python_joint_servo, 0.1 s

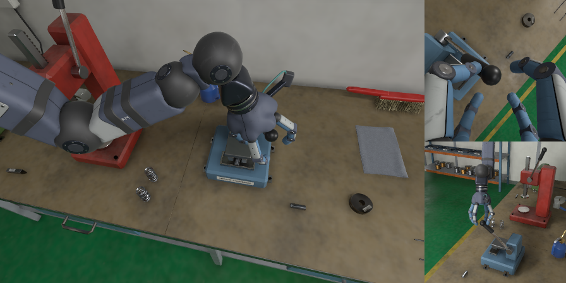R joints -20 23 96 0 -95 111, 485 172 278, 38 13 -92, -1 -99 -15, 64, tips 0 -39 147, 41 0 147, 0 41 147, -41 0 147. Torso joints 582. Camera 455 -135 710, -18 54 -82, 98 20 -7
arm.servo_j([-0.341, 0.400, 1.673, 0.005, -1.661, 1.944])
arm.gripper.move(0.064)
arm.move_thumb(0.000, -0.039, 0.147)
arm.move_index(0.041, 0.000, 0.147)
arm.move_middle(0.000, 0.041, 0.147)
arm.move_ring(-0.041, 0.000, 0.147)
torso.move(0.582)

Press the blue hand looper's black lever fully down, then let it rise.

arm.servo_j([-0.405, 0.488, 1.632, -0.004, -1.732, 2.022])
arm.gripper.move(0.060)
arm.move_thumb(0.000, -0.034, 0.146)
